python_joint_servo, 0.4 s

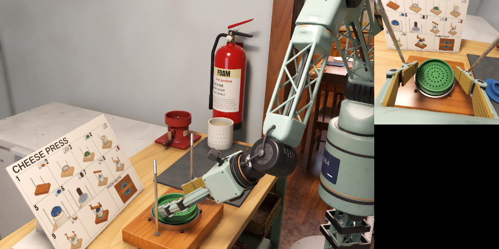R joints -43 50 100 -76 54 -38, 830 374 976, 63 -49 -61, -62 -79 0, 119. Torso joints 155. Base. Camera 938 1283 1582, -14 -92 -38, -99 15 1
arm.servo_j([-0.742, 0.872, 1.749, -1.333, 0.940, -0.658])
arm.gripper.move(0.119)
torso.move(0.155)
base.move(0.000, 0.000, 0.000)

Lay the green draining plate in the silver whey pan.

arm.servo_j([-0.742, 0.892, 1.749, -1.349, 0.937, -0.633])
arm.gripper.move(0.110)
